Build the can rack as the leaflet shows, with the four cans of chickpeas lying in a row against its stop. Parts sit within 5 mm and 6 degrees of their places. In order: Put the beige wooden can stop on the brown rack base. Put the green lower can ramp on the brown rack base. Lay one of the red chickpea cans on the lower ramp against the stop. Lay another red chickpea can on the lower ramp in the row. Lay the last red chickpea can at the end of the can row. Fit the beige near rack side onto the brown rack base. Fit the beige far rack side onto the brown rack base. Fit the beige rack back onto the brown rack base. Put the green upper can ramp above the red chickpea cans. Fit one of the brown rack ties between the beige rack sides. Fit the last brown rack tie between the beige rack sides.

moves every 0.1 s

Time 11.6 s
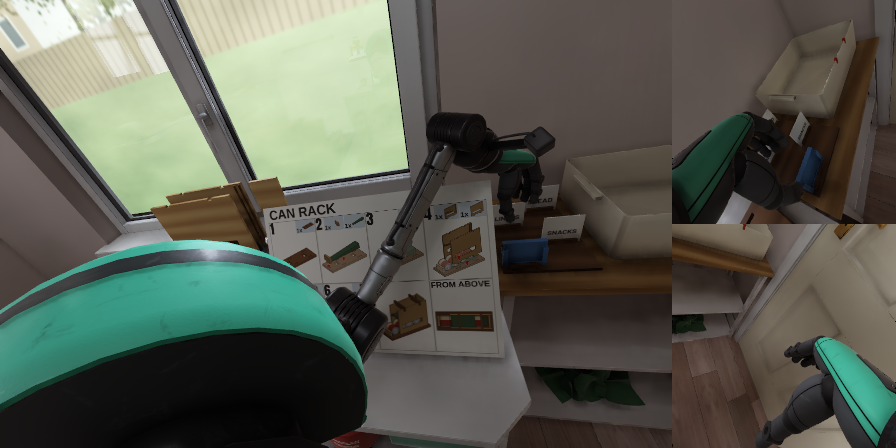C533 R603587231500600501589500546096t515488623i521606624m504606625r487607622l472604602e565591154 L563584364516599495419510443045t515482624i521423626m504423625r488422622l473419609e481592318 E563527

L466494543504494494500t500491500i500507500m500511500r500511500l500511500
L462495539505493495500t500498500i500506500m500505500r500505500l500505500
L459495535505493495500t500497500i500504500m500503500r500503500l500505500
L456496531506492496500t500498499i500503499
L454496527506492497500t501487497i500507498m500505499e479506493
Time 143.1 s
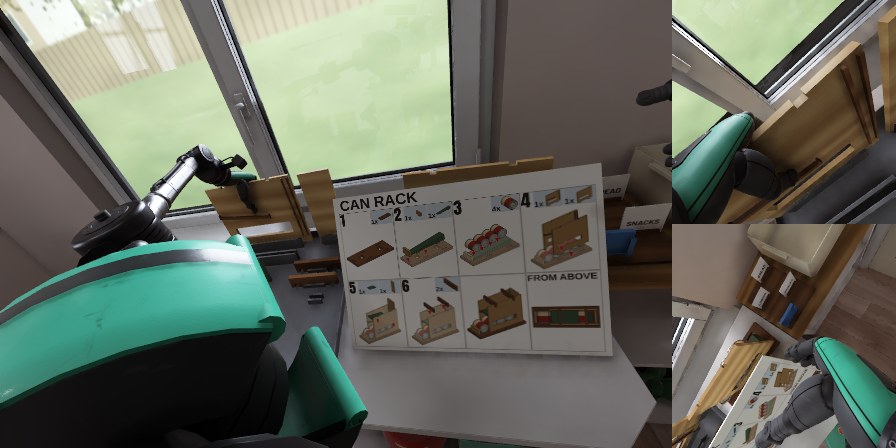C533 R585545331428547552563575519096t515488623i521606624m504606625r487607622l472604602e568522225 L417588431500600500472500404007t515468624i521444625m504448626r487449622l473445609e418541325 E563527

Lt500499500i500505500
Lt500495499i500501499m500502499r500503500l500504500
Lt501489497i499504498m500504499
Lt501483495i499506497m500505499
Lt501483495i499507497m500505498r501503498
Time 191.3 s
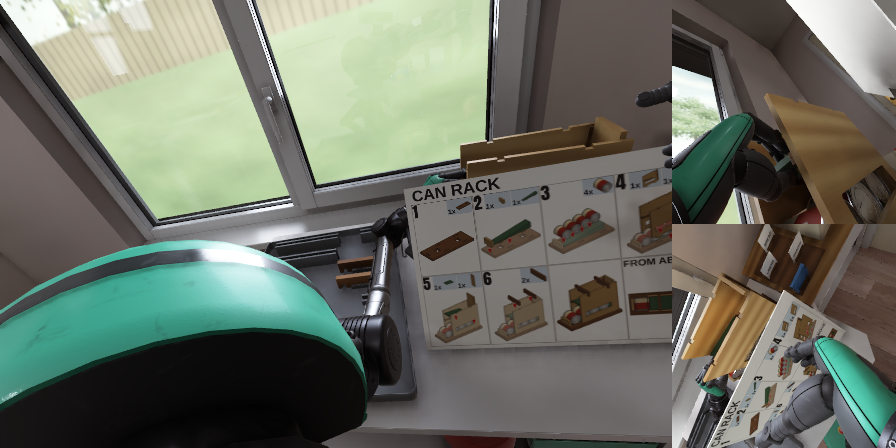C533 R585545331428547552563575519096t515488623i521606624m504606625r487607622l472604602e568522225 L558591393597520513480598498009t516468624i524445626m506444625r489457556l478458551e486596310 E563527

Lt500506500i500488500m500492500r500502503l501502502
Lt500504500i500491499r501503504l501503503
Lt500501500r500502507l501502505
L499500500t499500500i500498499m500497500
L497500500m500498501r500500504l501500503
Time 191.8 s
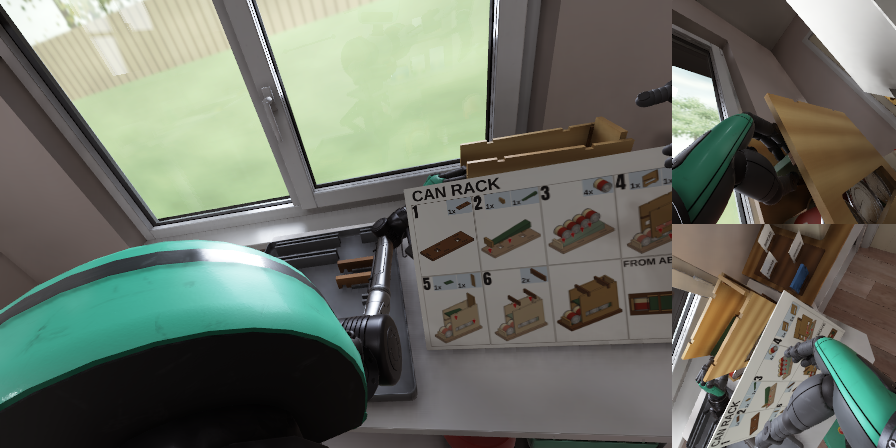C533 R585545331428547552563575519096t515488623i521606624m504606625r487607622l472604602e568522225 L558591393597520513480598498022t516472624i524435625m507436625r490460562l479461555e486596310 E563527

L495499500l500500502
L491498501r500500502l500500502
L486498502
L480498502500499501500l500500502
L475497503499498502500r500500501
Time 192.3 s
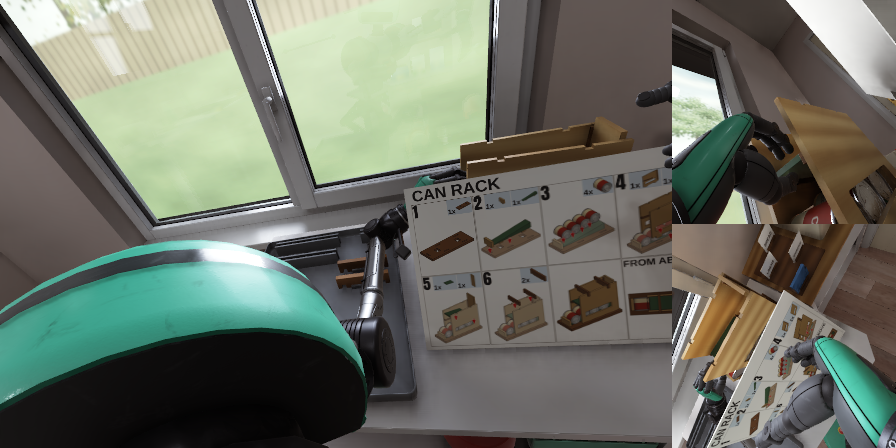C533 R585545331428547552563575519096t515488623i521606624m504606625r487607622l472604602e568522225 L552590394597520514480598498023t515472624i524434625m507434626r490460566l478461559e483598310 E563527

L472498505497495505500
L470499506495493508500
L471501506493491510500
L472501507492491512500e473509489
L475503507490492513500e470506493
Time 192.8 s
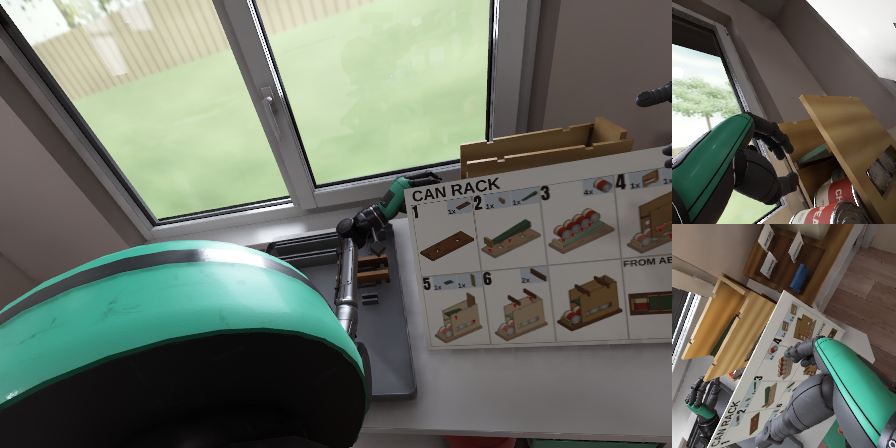C533 R585545331428547552563575519096t515488623i521606624m504606625r487607622l472604602e568522225 L536591397590537523466593485023t515472624i524434625m507434626r490460566l478461560e472603304 E563527

L478503507490493514500
L481503506490493514500
L484504505490494515500
L486505505489495515500
L487505505489495515500
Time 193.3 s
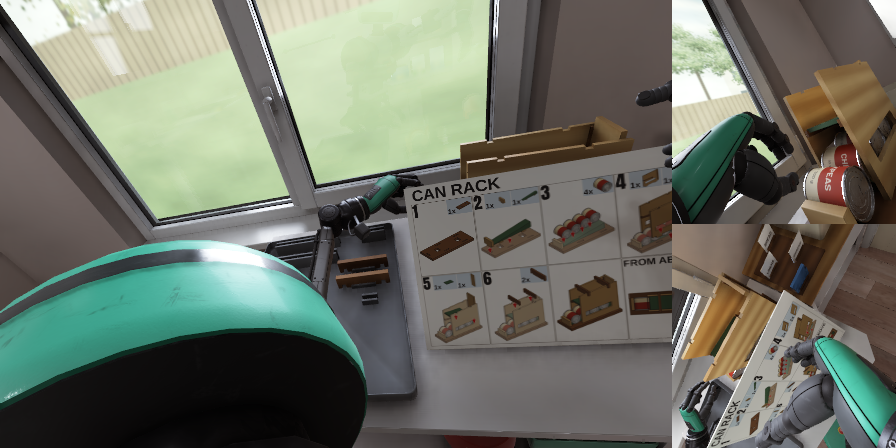C533 R585545331428547552563575519096t515488623i521606624m504606625r487607622l472604602e568522225 L526594401574563523447576464023t515472624i524434625m507434626r490460566l478461560e458602305 E563527

L487506505489495515500
L488506505490494515500
L487506506491493515500
L487506506491492515500
L486506506492490514500
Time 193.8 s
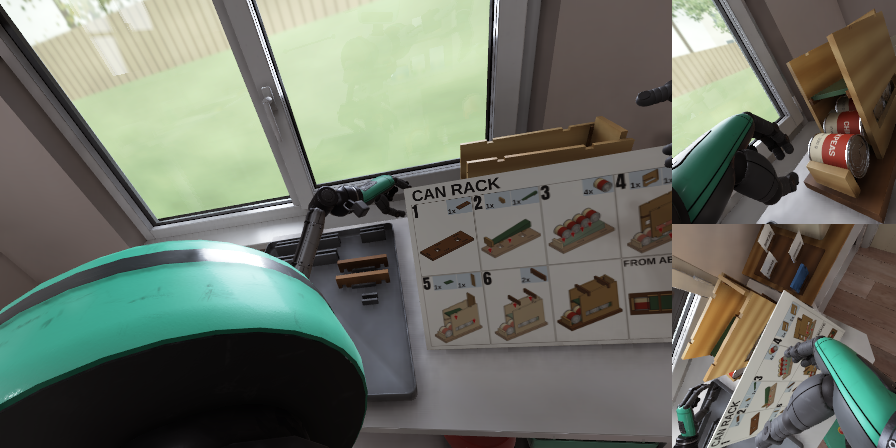C533 R585545331428547552563575519096t515488623i521606624m504606625r487607622l472604602e568522225 L519599404552584517435551444023t515472624i524434625m507434626r490460566l478461560e448596310 E563527

L485505506493489514500
L484506506494488514500
L483505506495487513500
L482504504496486513500
L482504503497486513500
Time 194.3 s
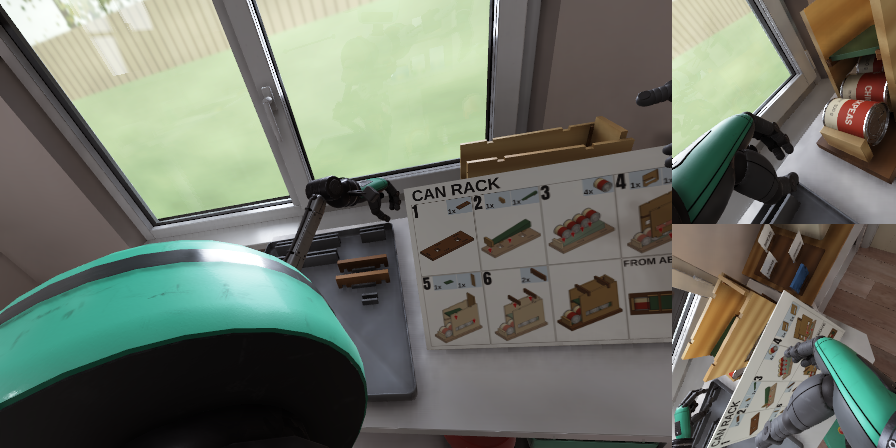C533 R585545331428547552563575519096t515488623i521606624m504606625r487607622l472604602e568522225 L510602406529594516439531427023t515472624i524434625m507434626r490460566l478461560e443592313 E563527

L482504501498486512500
L482504499498485512500
L482504496499485512500
L483503494499485512500
L483504490499485512500
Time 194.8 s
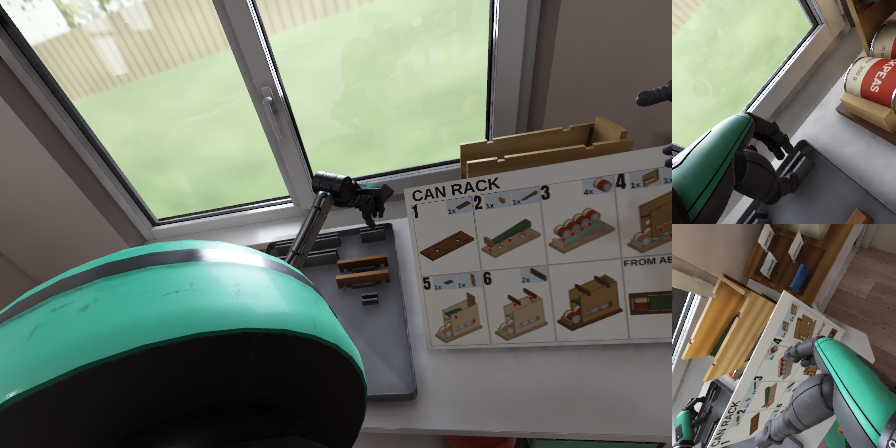C533 R585545331428547552563575519096t515488623i521606624m504606625r487607622l472604602e568522225 L499604406501599517458516411023t515472624i524434625m507434626r490460566l478461560e441591313 E563527

L483504487499485512500
L484505483498486513500
L485505480498486513500
L486506477497486513500
L487507476497487512500
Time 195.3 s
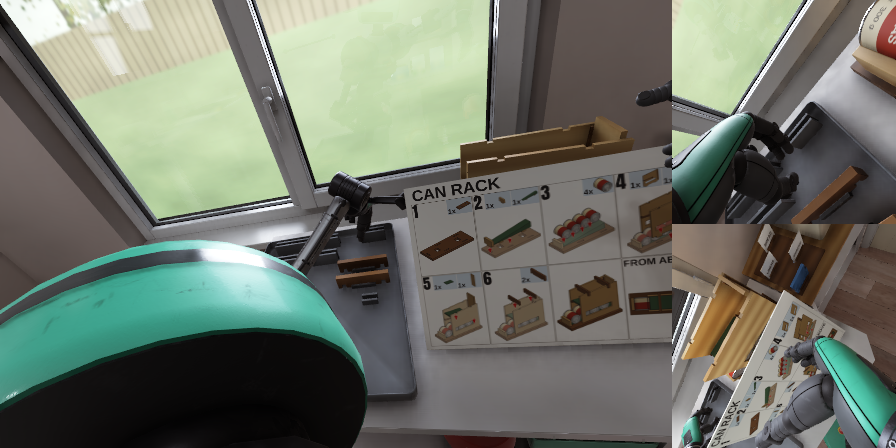C533 R585545331428547552563575519096t515488623i521606624m504606625r487607622l472604602e568522225 L489607396476596511481506402023t515472624i524434625m507434626r490460566l478461560e439592311 E563527

L490509478497490511500
L493512482497493508500
L496512489497496505500
L498511495498498503500
L499506498
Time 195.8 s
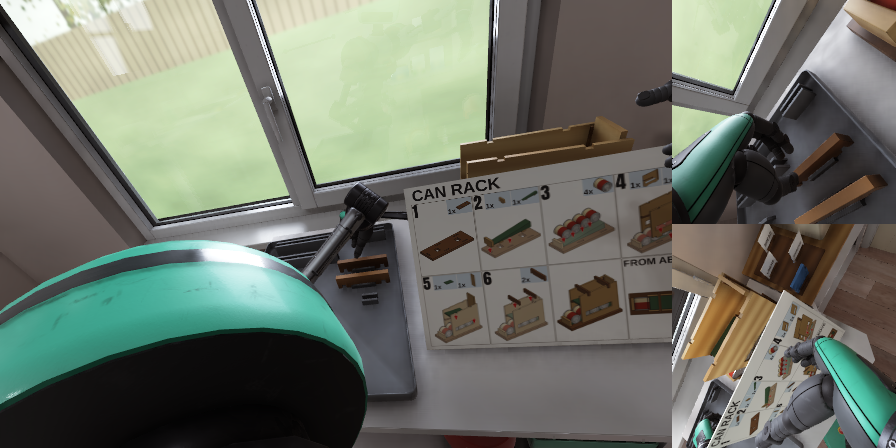C533 R585545331428547552563575519096t515488623i521606624m504606625r487607622l472604602e568522225 L485612389463593504492501400023t515472624i524434625m507434626r490460566l478461560e439592310 E563527

hold
hold
L500501500
L500506500
L501512499
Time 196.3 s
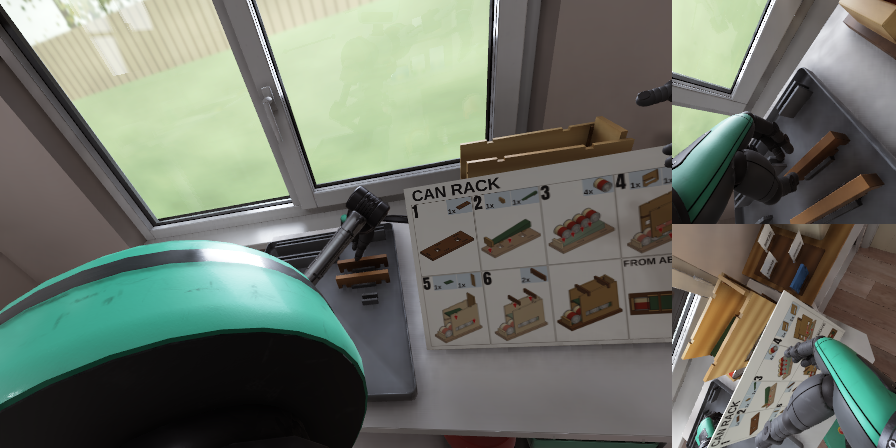C533 R585545331428547552563575519096t515488623i521606624m504606625r487607622l472604602e568522225 L485615388463593503492500400023t515472624i524434625m507434626r490460566l478461560e438593310 E563527

L501516499500499499500
L501517500
L500515500
L500511500500500500500
hold
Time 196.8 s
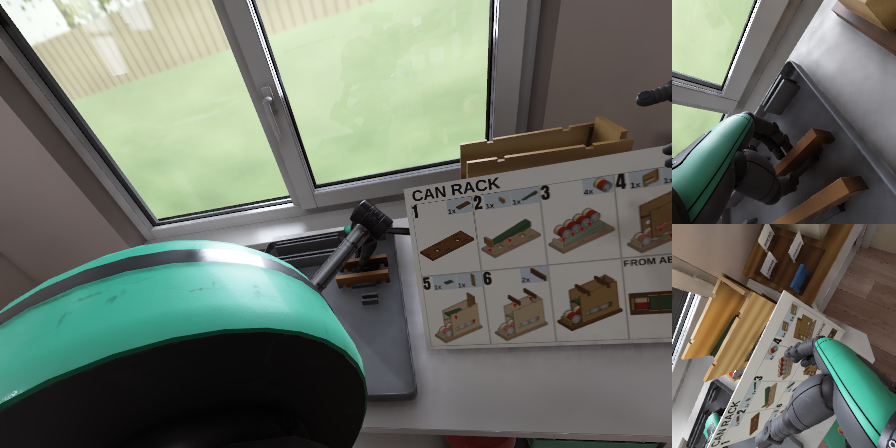C533 R585545331428547552563575519096t515488623i521606624m504606625r487607622l472604602e568522225 L485622388463593503493500400023t515472624i524434625m507434626r490460566l478461560e439594307 E563527

L500501500
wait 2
Lt500496500i500504500m500506499
hold
Li500504501m500505500
Lt500497500i500504500m500504500
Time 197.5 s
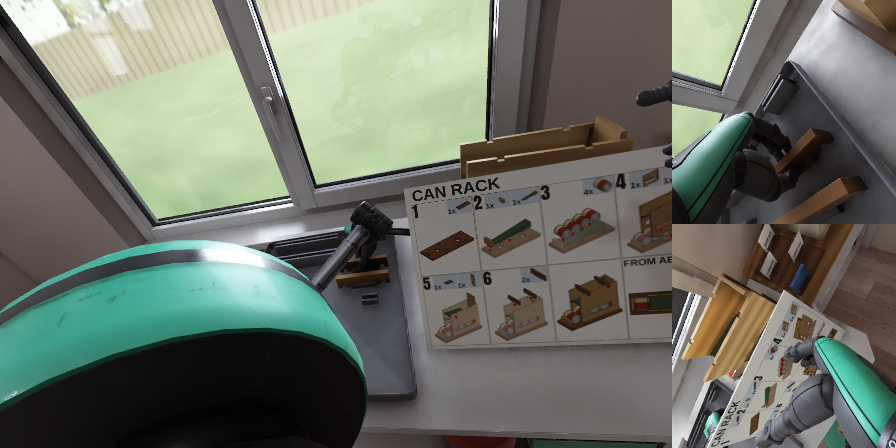C533 R585545331428547552563575519096t515488623i521606624m504606625r487607622l472604602e568522225 L485622388464593503493500400015t515469624i524438626m507440625r490460566l478461560e439594307 E563527

Lt500497500i500505500m500504500
Lt500497501i500506500m500505500
Lt500501500i500505500m499500500
L500500500499500500500t500498499i499501499m500501499
Lt501493497i499503498m500503498r500500498l501499498
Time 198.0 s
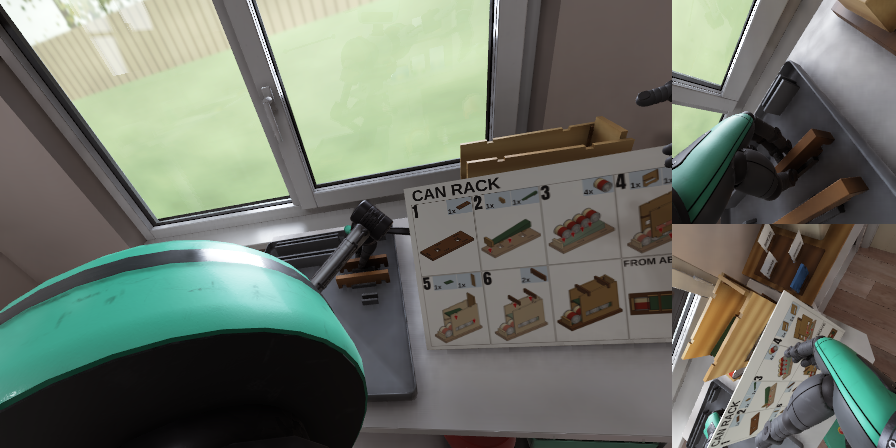C533 R585545331428547552563575519096t515488623i521606624m504606625r487607622l472604602e568522225 L486622388464593502493500400010t515467624i524442626m506442625r490460566l478461560e439594307 E563527

Lt501489497i498505498m500505498r500500497
Li499506498m499506498r500500497l501500497
Lr500500497l501500497
L499498500r500500497
L501492501500501500500m500506497r500500497l500500498
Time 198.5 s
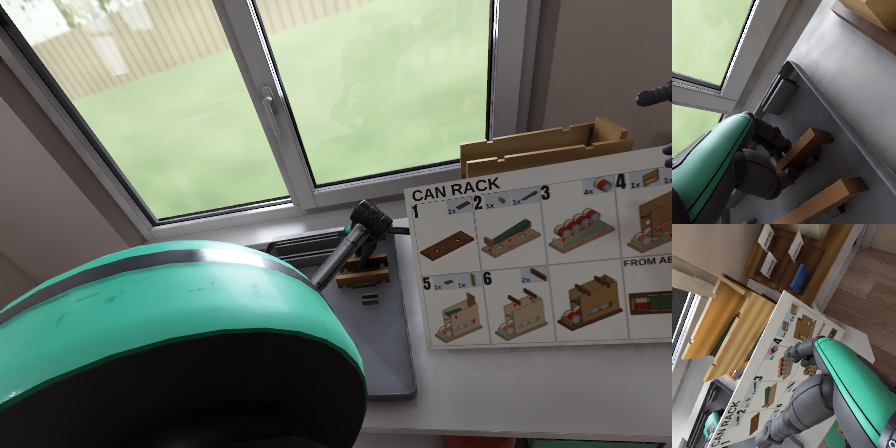C533 R585545331428547552563575519096t515488623i521606624m504606625r487607622l472604602e568522224 L485622388463593502493499400008t515466624i524442625m506443625r490460561l479460555e439594307 E563527

L503485504499502499500r500500497l500500498
L508477510497505496500
L513473515495508494500t501490497r500499497l500499498
L521467519494512494500
L525463521494514494500
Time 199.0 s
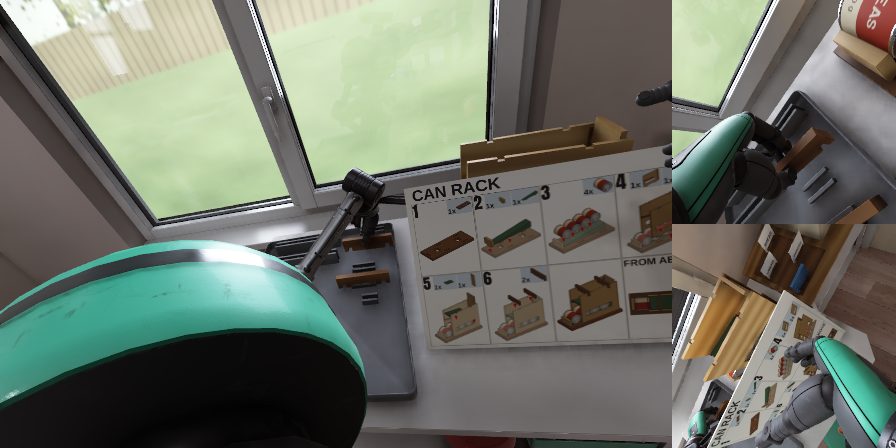C533 R585545331428547552563575519096t515488623i521606624m504606625r487607622l472604602e569522225 L493608395471596500478493403008t515466624i524443625m506443625r490459558l479460553e443591315 E563527

L529458518495516496500r500499499l500499498
L531455513497518498500
L532454507500519501500
L533455503502519502500r499499499
L534457498504519503500
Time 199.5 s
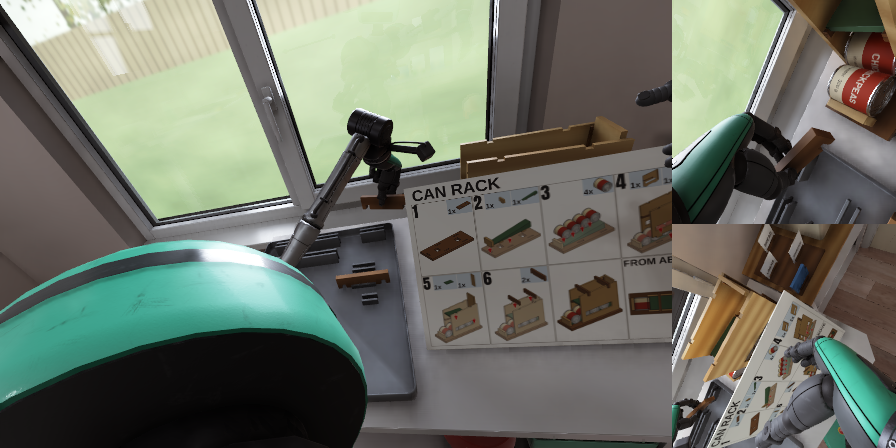C533 R585545331428547552563575519096t515488623i521606624m504606625r487607622l472604602e568522225 L510585401471595507448490415008t515466624i524443625m506443625r490458556l478459551e452578330 E563527

L535458494505518502500
L537460490505518502500
L539463488506518501500
L542466486506519500500
L544468485506519499500
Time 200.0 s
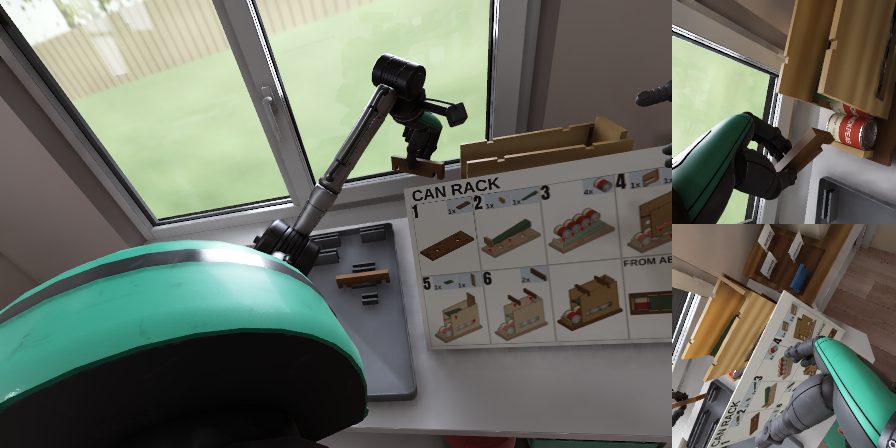C533 R585545331428547552563575519096t515488623i521606624m504606625r487607622l472604602e568522225 L530566396473593526423496436008t515466624i524443625m506443625r490458556l478459551e461568337 E563527

L546471485505518498500
L548474486504518497500
L551478487503518495500
L552481488502518494500
L553486490501518494500
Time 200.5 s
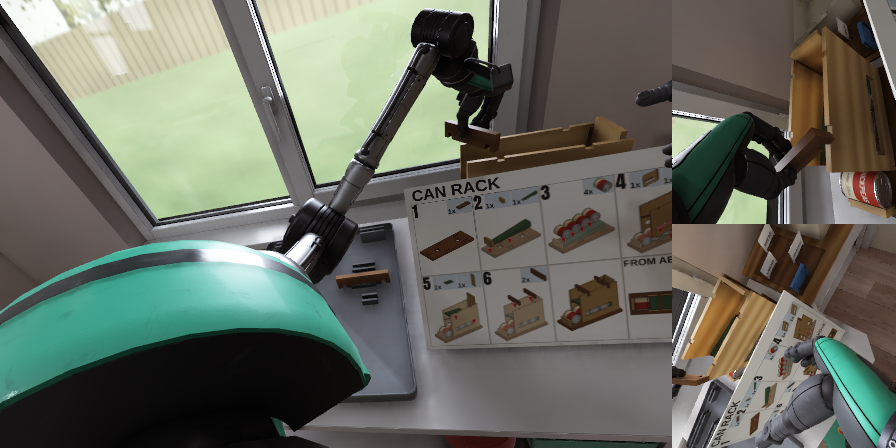C533 R585545331428547552563575519096t515488623i521606624m504606625r487607622l472604602e568522225 L557553390489592538407504464008t515466624i524443625m506443625r490458556l478459551e478563339 E563527

L554490493499518494500
L555494495498518494500
L555497497498518495500i499503499r500499500
L554501498498518497500
L552504498499518500500
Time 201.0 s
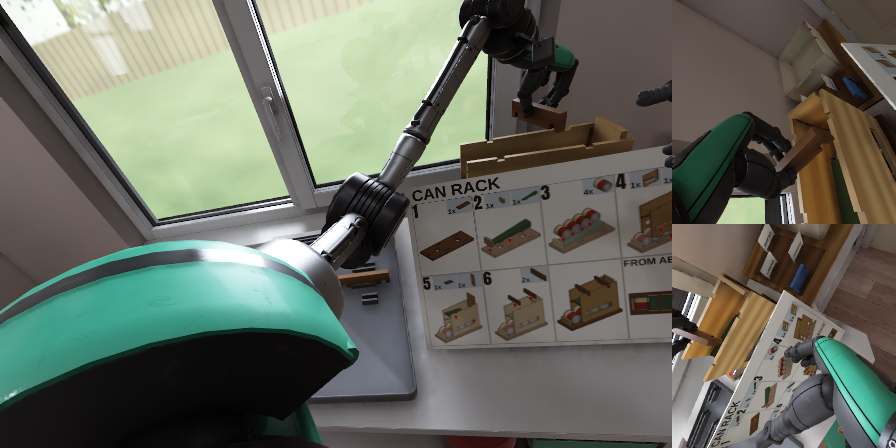C533 R585545331428547552563575519096t515488623i521606624m504606625r487607622l472604602e568522225 L583551388506593535401509492008t515466624i524443625m506443625r490457556l478459551e498555335 E563527

L546506497500517503500
L539508496502516504500
L529510496503513504500
L519512496504510504500
L510512498503506503500
